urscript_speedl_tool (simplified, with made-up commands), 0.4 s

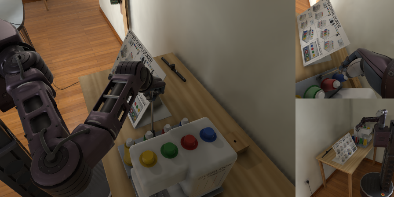R 0 502 491, 5 100 -2, 52 -1 85, 0, tips 12 33 104, 19 37 103, 5 41 104, -8 35 50, -18 34 45. Base. Camera 769, -2 72 70, 100 2 0

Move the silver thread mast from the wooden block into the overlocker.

speedl(in_tool([0.004, -0.001, 0.048, 0.00, 0.00, 0.00]), a=5)
rq_move(255)
set_thumb([0.000, 0.000, 0.000])
set_index([0.000, 0.000, 0.000])
set_middle([0.000, 0.000, 0.000])
set_ring([0.000, 0.000, 0.000])
set_little([0.000, 0.000, 0.000])
set_base([0.000, 0.000, 0.000])
